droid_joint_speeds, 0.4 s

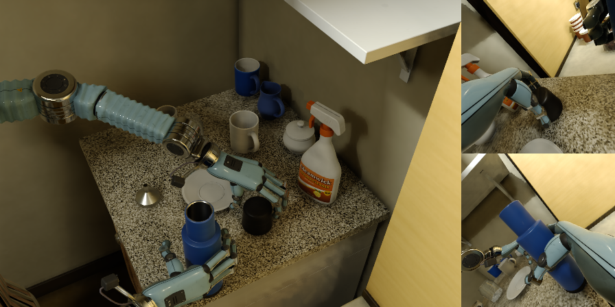R joints 1 21 22 118 70 -46 43, 522 -250 132, 34 92 -17, 94 -34 5, 102, tips 16 30 126, 25 149 128, 6 149 127, -11 149 122, -28 153 105. L joints 91 13 -86 43 86 -27 14, 702 -177 58, 4 -3 -100, -75 66 -5, 86, tips 16 -37 127, 25 -140 127, 6 -140 127, -11 -141 122, -28 -144 106. Torso joints 405. Camera 329 -799 956, 32 63 -70, 89 -46 -1

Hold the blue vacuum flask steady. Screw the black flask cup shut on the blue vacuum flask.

[0.01, 0.00, 0.00, 0.00, -0.01, 0.00, 0.01, 0.23, 0.000, 0.022, 0.004, 0.000, -0.030, 0.000, 0.000, -0.033, 0.000, 0.000, -0.032, 0.000, 0.000, -0.001, 0.002, 0.00, 0.00, 0.00, 0.01, 0.00, 0.00, 0.01, 0.44, 0.000, -0.031, 0.004, 0.000, 0.032, 0.000, 0.000, 0.031, 0.000, 0.000, 0.032, 0.000, 0.000, 0.031, -0.001, 0.000]
